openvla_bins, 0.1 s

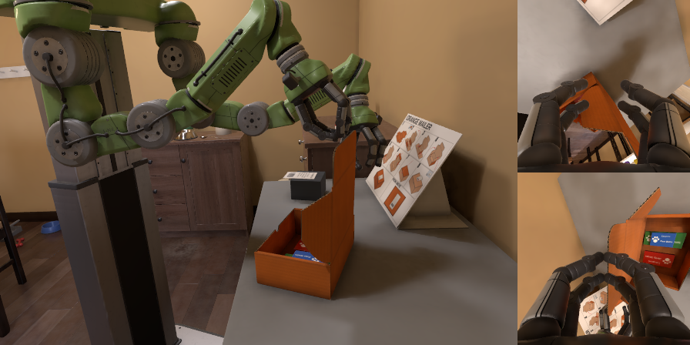R 154 -80 654, 54 84 2, -73 46 51, 0, tips 19 -6 146, 18 7 146, -18 7 146, -18 -6 146. L 277 -24 889, 8 99 -10, 52 -12 -85, 46, tips 19 31 147, 18 -31 147, -18 -31 147, -18 31 147. Base. Camera 1255, -7 -96 -29

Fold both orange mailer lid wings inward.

127 131 129 128 129 128 0 128 128 128 128 128 128 128 128 128 128 128 128 128 128 128 128 128 128 93 128 128 128 128 128 128 128 128 128 128 128 128 128 128 128
